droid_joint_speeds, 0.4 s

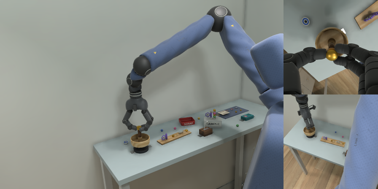R joints 140 12 -128 105 -52 40 -33, 709 20 964, 0 1 -100, -84 -55 -1, 13, tips 0 -19 158, 15 17 159, -15 16 159. Torso joints 457. Camera -82 794 1505, 66 -68 -30, -73 -67 -8

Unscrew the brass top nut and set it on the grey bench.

[0.17, -0.14, -0.26, 0.02, 0.37, 0.11, -1.79, 1.00, 0.000, 0.000, 0.000, 0.000, 0.000, 0.000, 0.000, 0.000, 0.000, -0.001]
